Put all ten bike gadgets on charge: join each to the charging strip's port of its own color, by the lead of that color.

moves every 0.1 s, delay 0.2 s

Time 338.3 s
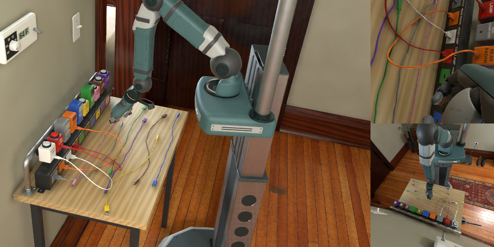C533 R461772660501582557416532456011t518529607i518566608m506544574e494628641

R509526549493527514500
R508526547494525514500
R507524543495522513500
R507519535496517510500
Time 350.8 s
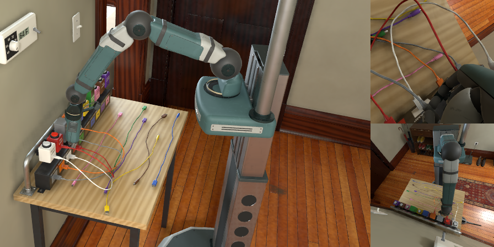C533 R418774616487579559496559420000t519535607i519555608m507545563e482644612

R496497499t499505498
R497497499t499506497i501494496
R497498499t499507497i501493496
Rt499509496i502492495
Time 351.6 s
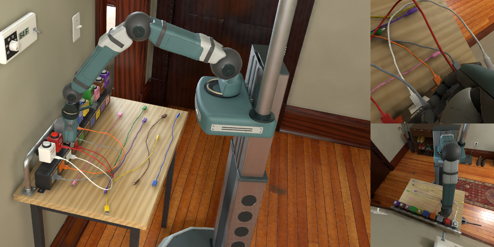C533 R416773616487579559496559420000t520535607i521555607m507545563e481645612

hold
hold
hold
R499499500500498501500t500517490i504485489m500500501
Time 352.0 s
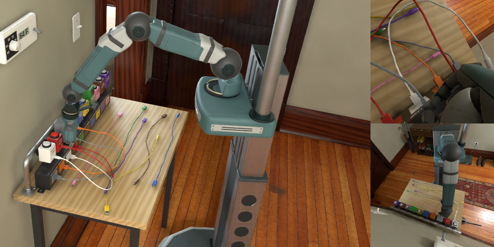C533 R416773616487579559497559420000t520535607i519555608m507545563e481645612

R499499500501496501500t501524484i505479484
R497498501501495501500i505479483
R496498501501496500500t501524483i505478483m500500499
R493497502
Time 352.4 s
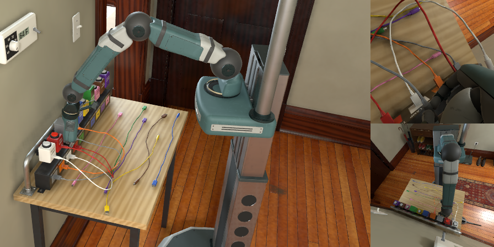C533 R416773616486579559498560420000t520535607i519555608m507545563e481645612

R491497503500499501500i505477482
R491497503
R491497503
R494497502
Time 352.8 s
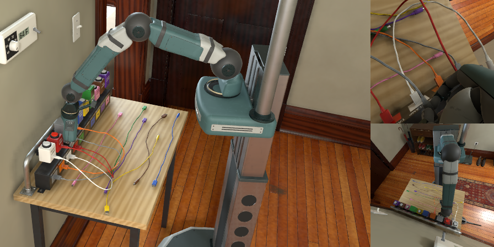C533 R415772616484579559502560420000t522537607i519556608m507545563e481645612

hold
hold
R496497501
R499497501500500501500
R501497500
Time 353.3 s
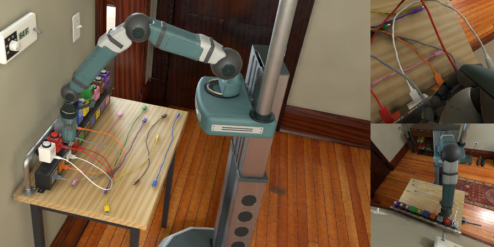C533 R414772616483579559502560420000t522537606i519556608m507545563e481646612

R503497500
hold
hold
R502498500
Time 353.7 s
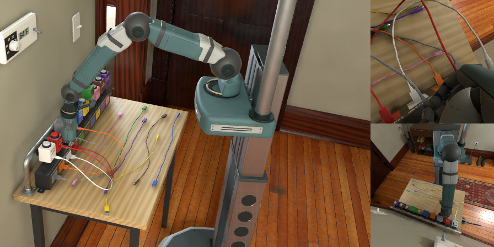C533 R414772616483579559502560420000t521537607i519556608m507545563e481645612

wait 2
R502498500500499503500
R502498500500499505500
R502499499500498508500
R501499499500497509500
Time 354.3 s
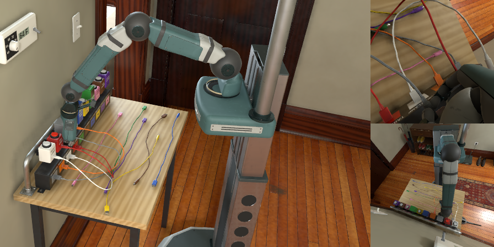C533 R414772616482579559502560420000t521537607i519556609m507545563e481644612

R500499500500498508500
R497498501500499505500
R494498502
R491497502500500502500
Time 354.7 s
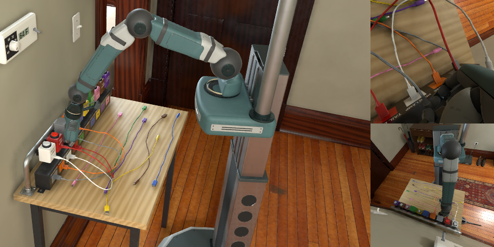C533 R414772616472576558498560420000t521537607i519556609m507545563e482642612

R490497503
R489497503
hold
R490497503
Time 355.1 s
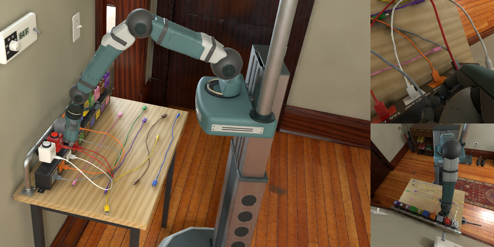C533 R414772616471576558497560420000t522537606i519556609m507545563e482642612

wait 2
R494497502
R497497501
R500497500500500501500
R503497500
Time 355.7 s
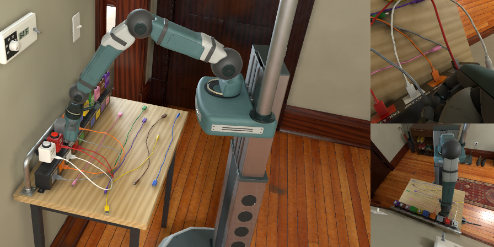C533 R413772617471576558497560420000t523538606i519556609m507545563e482642612

hold
hold
R502497500
hold
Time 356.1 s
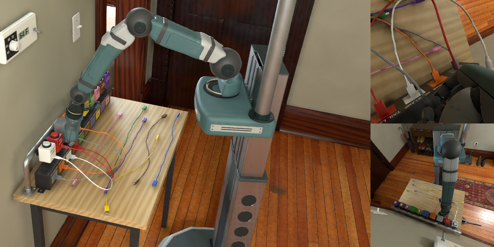C533 R414772617470576558497560420000t522538606i519557609m507545563e482641612

Rt499517488i504481486
Rt500506496i501492496
Rt500499500i500501500
Rt500497500i500502500
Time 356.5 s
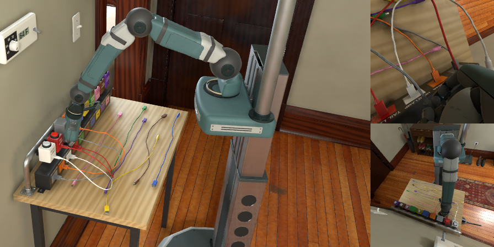C533 R414772617470576558497560420000t522538606i519557609m507545563e483641612

Rt501494501i500504499
Rt498487501i499512498m500499505
Rt497490501i499512497m500499506
Rt496495501i499506499m500500506
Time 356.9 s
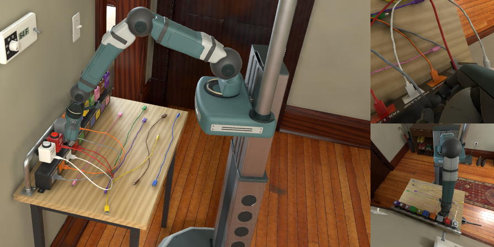C533 R414771617470576558497560420003t522535606i518560610m507545563e483640612

Rt497499499i499500500m500500506
Ri500498500m500500505
Rt499500499i500498500
Rm499500502
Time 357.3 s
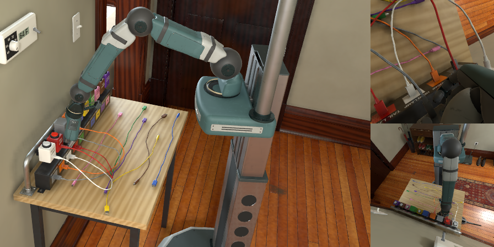C533 R414771617470576558497560420016t518526607i517570608m507544570e483641612

hold
Rm500500501
R502500500
R507497499500499500500
R513493497
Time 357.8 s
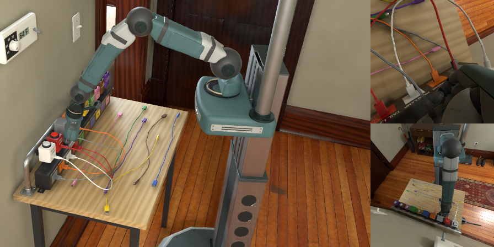C533 R414771617470576558497560420015t517526606i517568608m506544574e483641612

R523486495500499500500
R533481493500498500500
R542480491500498500500
R548481490500498500500
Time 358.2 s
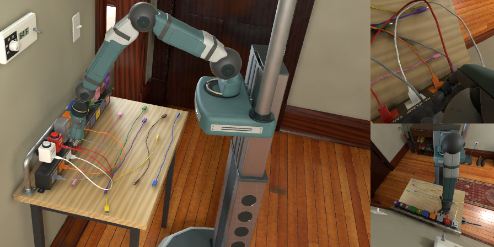C533 R420767615469576558498560420015t517526606i517568608m506544574e485636612

R552480493499500500500
R552480499499504501500
R545481514497515502500
R535483529495525503500
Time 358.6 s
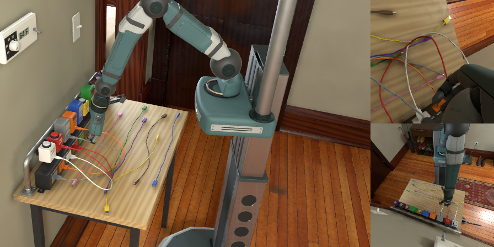C533 R440759613468576557499560420015t517526606i517568608m506544574e494622610

R524486538494530504500
R518488540493532505500
R516489541493532505500
R516489542493532505500
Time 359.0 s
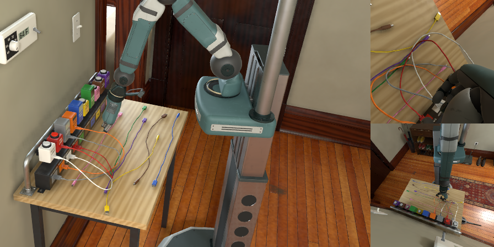C533 R453752624484579559468553421015t517526606i517568608m506544574e503612616

R516489543493532506500
R515489544493531507500
R515489544493531507500
R516489544493531507500
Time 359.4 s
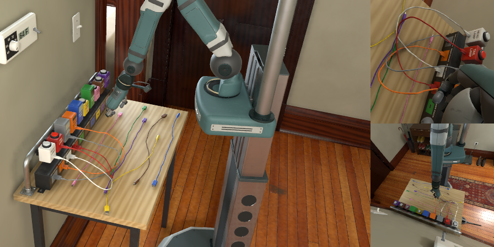C533 R459748640504584553431541440015t517526606i517568608m506544574e508608625

R516489545493531507500
R517489546493531508500
R517489546494530508500
R517489546494530509500
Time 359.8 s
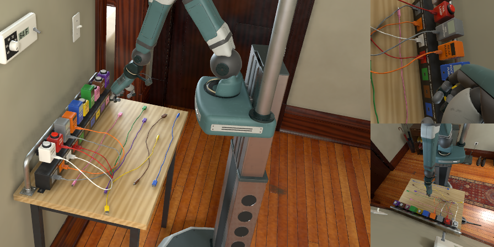C533 R464743655517590540408529473015t517526606i517568608m506544574e515604633

R517489547494530510500
R518489548493530510500
R519489547493530511500
R521488547494530511500
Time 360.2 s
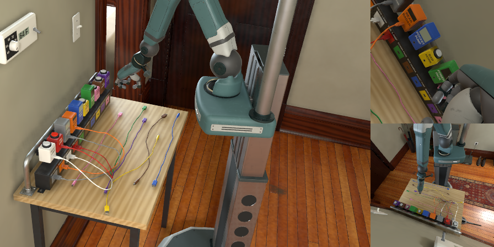C533 R468739671519596523402516514015t517526606i517568608m506544574e521602639

R525488545494529512500
R529488543494529513500
R533489541495529513500
R536489540495529514500
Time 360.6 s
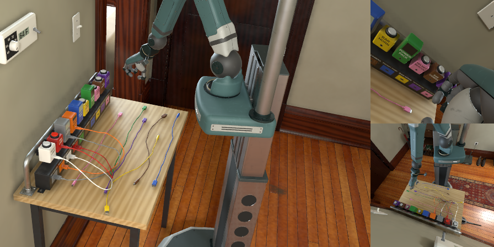C533 R473734686510599507415505553015t517526606i517568608m506544574e528601644

R539489538495529514500
R542489536495529514500
R544488534496528515500
R546489533496528515500
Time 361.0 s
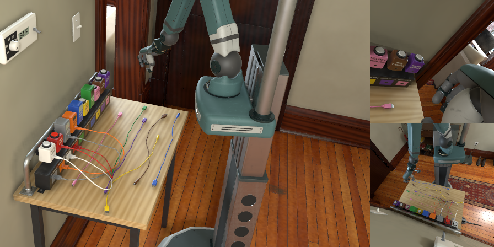C533 R482729699492600498445497583015t517526606i517568608m506544574e535599647

R549489532497528516500
R550489531498528516500
R553489529498528517500
R553489528498527517500
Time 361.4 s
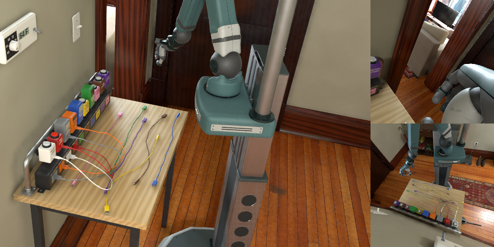C533 R494724710470595500484494599015t517526606i517568608m506544574e542597648

R551490525499524515500
R546492522500520513500
R538495517500514510500
R530497512500509506500
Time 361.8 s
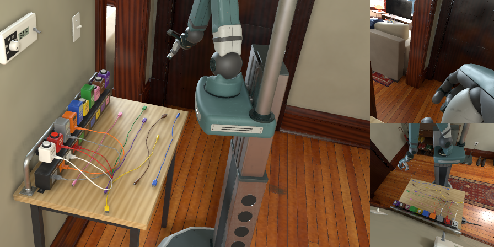C533 R508719720451586513522498598015t517526606i517568608m506544574e548596649

R523499507500504503500
R518500505
hold
hold
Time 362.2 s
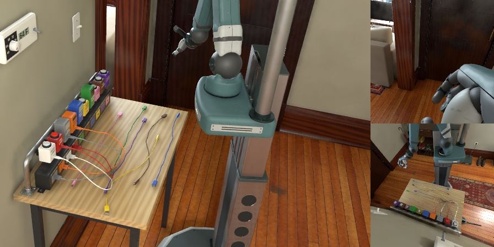C533 R513717723447582519533500594015t517526606i517568608m506544574e550596649

hold
B499500503
B496500509
B492500516
B489500523
B487500530
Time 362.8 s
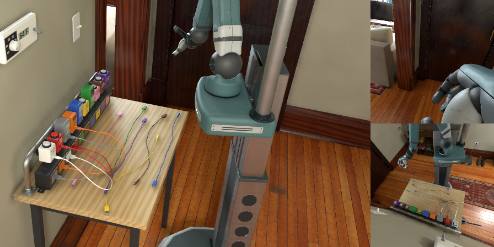C533 R513717723447583518533500595015t517526606i517568608m506544574e551596649

B484499537
R512501504 B480499543
B475499550
B475499553
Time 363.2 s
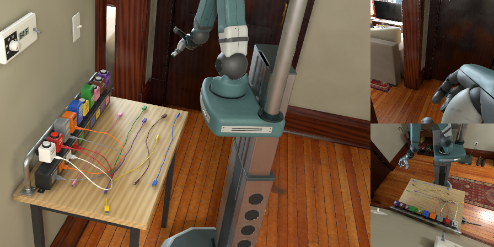C533 R511717719446583515527500596015t517526606i517568608m506544574e553596648

B474499558
B472498563
B469498568
B467498573
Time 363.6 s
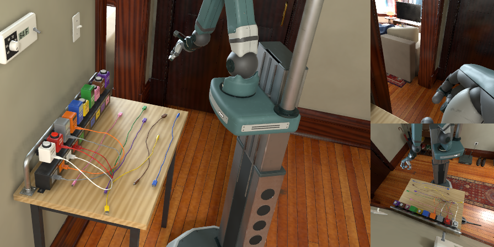C533 R506717709444583505509500600015t517526606i517568608m506544574e560596644

R507499497 B465498575
R507499499 B464497579
B460497584
B460497585
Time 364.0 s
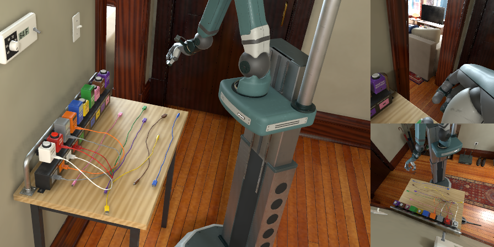C533 R504717695444582494489500599015t517526606i517568608m506544574e569595641

B460497586
B460497589
B459497589
B458496591
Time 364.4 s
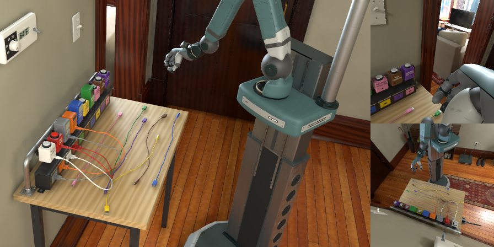C533 R503718679447583480465501594015t517526606i517568608m506544574e576597644

R500498480502500500500 B459496591
B460496589
B460496586
B460496584
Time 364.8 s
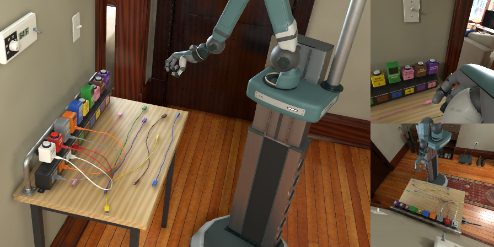C533 R509718667454582465441502581015t517526606i517568608m506544574e589596645

B461496582
B462496579
R489505487 B464497576
B466497572
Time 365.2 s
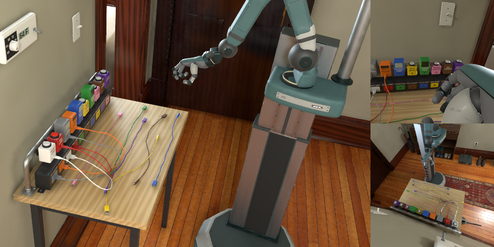C533 R519716648463582456423500564015t517526606i517568608m506544574e595597650

B467497569
R505499486 B469497565
B472497559
B475498555
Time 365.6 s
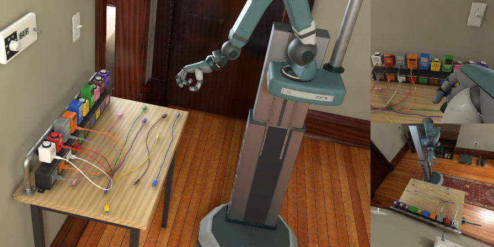C533 R527716637474582449411500546015t517526606i517568608m506544574e602597656

B477498548
B480498543
R503501487 B482498539
B485498533
